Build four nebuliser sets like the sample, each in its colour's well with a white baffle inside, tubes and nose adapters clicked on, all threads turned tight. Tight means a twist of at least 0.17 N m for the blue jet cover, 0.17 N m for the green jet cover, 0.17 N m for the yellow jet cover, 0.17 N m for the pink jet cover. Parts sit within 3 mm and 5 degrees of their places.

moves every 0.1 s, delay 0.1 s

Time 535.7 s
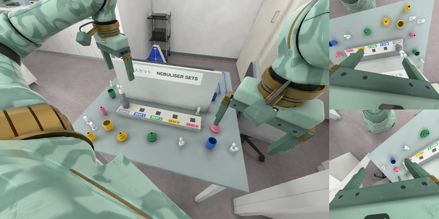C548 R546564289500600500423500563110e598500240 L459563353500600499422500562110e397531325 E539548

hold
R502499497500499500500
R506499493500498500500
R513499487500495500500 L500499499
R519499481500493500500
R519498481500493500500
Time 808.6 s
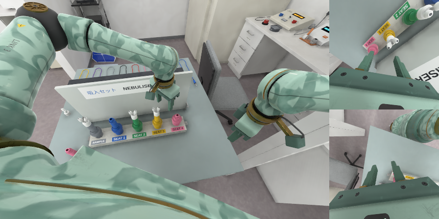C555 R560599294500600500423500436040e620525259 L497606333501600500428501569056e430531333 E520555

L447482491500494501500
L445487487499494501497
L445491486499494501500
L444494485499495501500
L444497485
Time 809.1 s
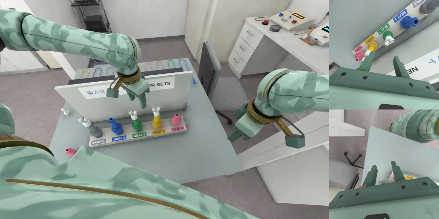C555 R560599294500600500423500436040e620525259 L470598328501600500421501561053e403526322 E520555

L444500486500498501497
L444504486500500501500
L443506486
L443506485
L444506484500501501497
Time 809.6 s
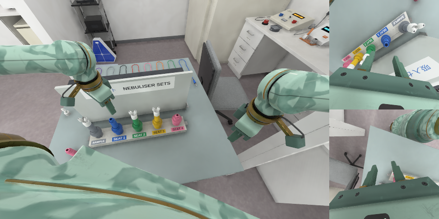C555 R560599294500600500423500436040e620525258 L442599321501600500420501560050e377533298 E520555

L445506482
L446507480499501501500e484520431
L449513477499502501500e492523432
L453521475499504501500e498521435
L458528472500506501500e505521437
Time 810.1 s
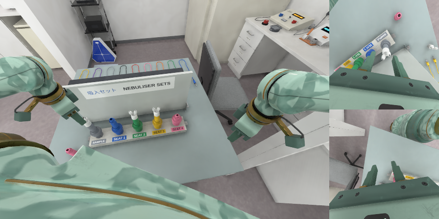C555 R560599294500600500423500436040e620526259 L416604312501600500422501563047e366545262 E520555

L462533471500507501500e510521440
L465536471500507501500e514520445
L467538471499507501500e513509455
L470539474499507501500e508495468
L474539478500506501500e503486482
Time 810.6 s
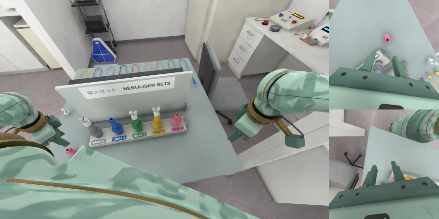C555 R560599294500600500423500436040e620526259 L397622297501600499430501572047e371554233 E520555

L483535486e499489496
L492528493500502501500e496493506
L498516498e496495509
L499506500e496493507
Le497493506
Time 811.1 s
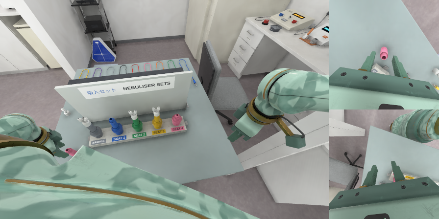C555 R560599294500600500423500436040e620526258 L391636292500600499434501575047e370550231 E520555

L500500500e497493506
Le497492506
Le497492506
hold
L500500500
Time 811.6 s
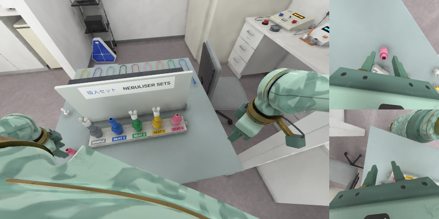C555 R560599294500600500423500436040e620525259 L391636292500600499434500575047e368545234 E520555

hold
hold
L503504503501500500497
L505510505501500500491
L504519504
L501526501e500514510
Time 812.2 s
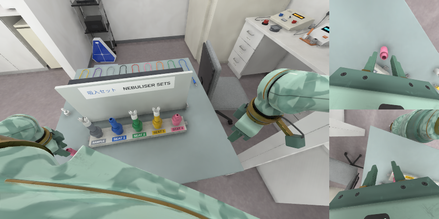C555 R560599294500600500423500436040e620525259 L392638294500600500434500575038e368546236 E520555

L500524500e500511509
L500516500e499505507
L500507500e499501505
hold
hold
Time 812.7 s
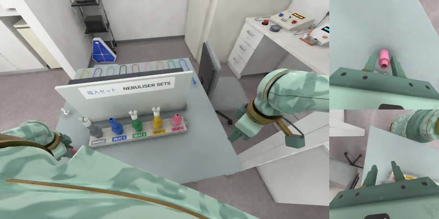C555 R560599294500600500423500436040e620525259 L392648294500600500434500575038e368550241 E520555

L500500499500500500477
hold
hold
hold
hold
hold
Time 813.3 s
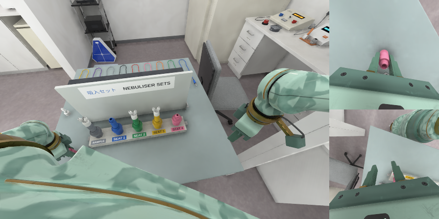C555 R560599294500600500423500436040e620525259 L392648294500600500434500575025e368550241 E520555

hold
L501489500
L501477503500501500500
L504465512500502500500e497485500
L508456522500504500500e496486507
L511452528500505500500e495485517
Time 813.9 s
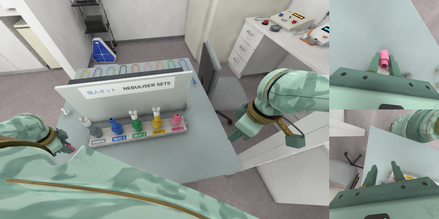C555 R560599294500600500423500436040e620525259 L393637297500600501435500576025e367546240 E520555

L513452531500505500500e494486523
Re500498500 L515453532500506500500e496489526
Re501499500 L517453531500507499500e497491528
L520454530500508499500e499492531
Re501503500 L524455530500509500500e498493535
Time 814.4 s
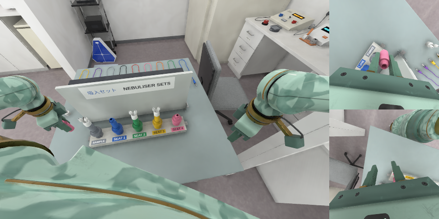C555 R560599294500600500423500436040e620525259 L401613312500600500444500583025e365539251 E520555

L530458529500510500500e502493541
L537464526500511500500e505495546
L545473523500511500500
L552482520500512500500
L555492516500512499500
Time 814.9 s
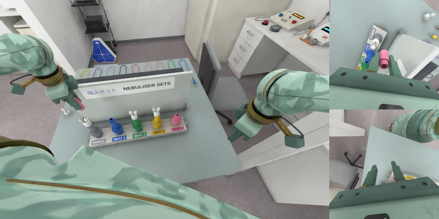C555 R560599294500600500423500436040e620526259 L419596326500600500460500592025e367537272 E520555

L557497514500512499500
L557499512500511499500
L557500512500511500500
L557501511501510499500
L558502510501508499500e542496547
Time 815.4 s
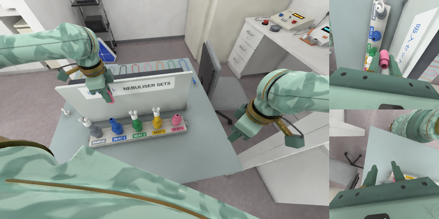C555 R560599294500600500423500436040e620526259 L448595333499600500480500598025e380535302 E520555

L558503510500506499500
L557504509
L557506508
L557508506
L556511504501500499500
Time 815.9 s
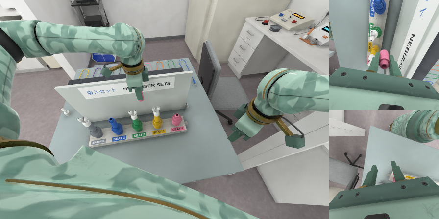C555 R560599294500600500423500436040e620526259 L477597337500600499487501599025e404534324 E520555

L555514501501501499500
L553519497501505499500
L551524493501508499500
L547528488500511499500
L541531486500512500500
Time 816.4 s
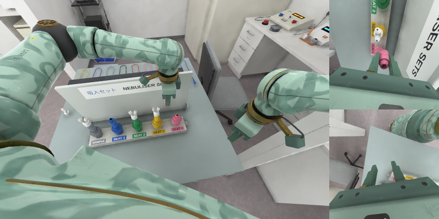C555 R560599294500600500423500436040e620526259 L505606335500600500495500600025e431539333 E520555

L527531490501510500500
L514527495
L504518499501502499500
hold
L499502501
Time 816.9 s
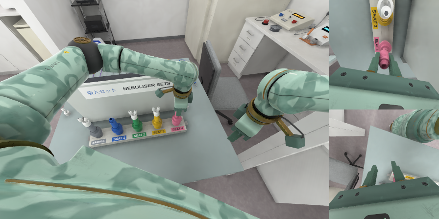C555 R560599294500600500423500436040e620526259 L515619332500600500507500600025e445548333 E520555

hold
hold
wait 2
L500504501
L500508502
L499510501499500500500
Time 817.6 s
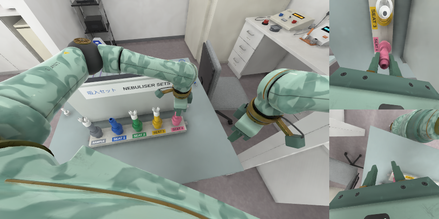C555 R560599294500600500423500436040e620526259 L515620332500600500507499600025e445549333 E520555

L499509500
L500505500500500500500
hold
hold
hold
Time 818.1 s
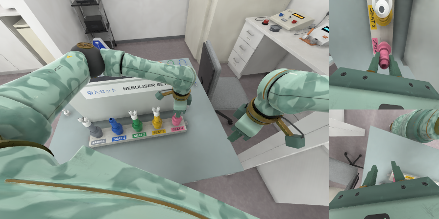C555 R560599294500600500423500436040e620526259 L515624333500600500507500600025e445552332 E520555

L500505500
L500510500
L499513499
L499513499
L499514499
hold
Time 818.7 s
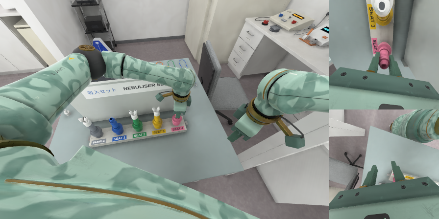C555 R560599295500600500423500436040e620526259 L515626333500600500507500600025e445553332 E520555

L499511500
L499507499
L499502499
L499498499
L499497499
L499496500
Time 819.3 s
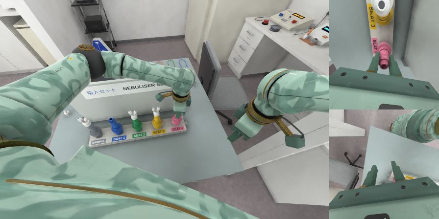C555 R560599294500600500423500436040e620526258 L515626332500600500507500600025e445553332 E520555

hold
L500498500
hold
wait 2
L500501499
L500503499
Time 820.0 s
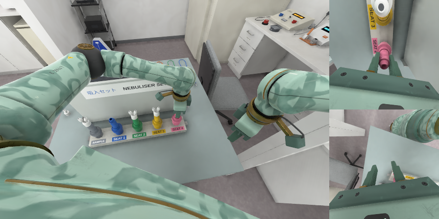C555 R560599294500600500423500436040e620526259 L515625333500600500507500600025e445552332 E520555

hold
L500501499500500500515
hold
hold
hold
